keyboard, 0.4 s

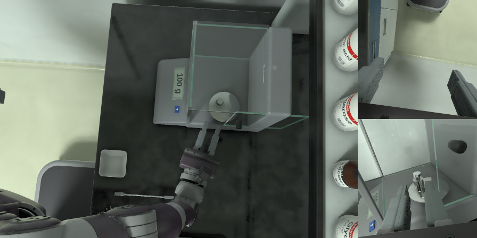R 87 880 112, 34 13 93, 94 -1 -34, 23. L -446 716 166, 0 100 0, -100 0 7, 94. Camera 1929, 0 99 16, 100 0 0

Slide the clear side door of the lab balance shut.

R> d41 r25 s32 q2
